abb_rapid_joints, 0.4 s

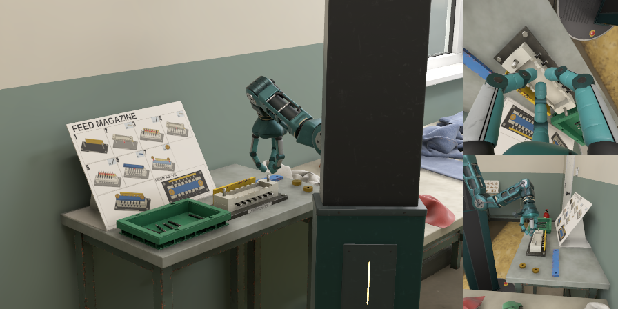R joints -47 5 112 -37 -99 -123, 359 206 110, 0 0 -100, -93 38 0, 14, tips 0 -15 153, 13 8 153, -13 7 152. Torso joints 836. Base. Camera -1674 256 707, 96 3 -27, 3 -100 0
MoveAbsJ [-47.3,5.4,111.6,-37.3,-98.6,-122.6], vmax, fine, tool0;
g_MoveTo 13.6;
Set_thumb [0.0,-14.9,152.7];
Set_index [13.4,7.7,152.9];
Set_middle [-12.9,7.4,152.2];
Set_torso [836.0];
Set_base [0.0,0.0,0.0];

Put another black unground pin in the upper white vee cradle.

MoveAbsJ [-47.0,4.6,112.7,-36.1,-99.2,-118.7], vmax, fine, tool0;
g_MoveTo 14.0;
Set_thumb [0.0,-15.1,152.8];
Set_index [13.4,7.4,152.9];
Set_middle [-13.2,7.5,152.3];
